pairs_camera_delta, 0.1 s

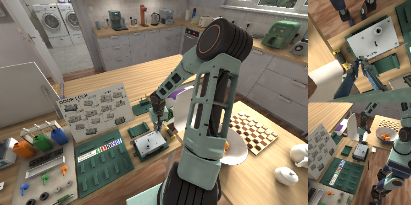R 24 171 795, 0 72 69, -95 21 -22, 9. Base. Camera 771, 0 -73 -69

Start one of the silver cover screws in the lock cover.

position x=+0 y=+4 z=+4 grip=-9
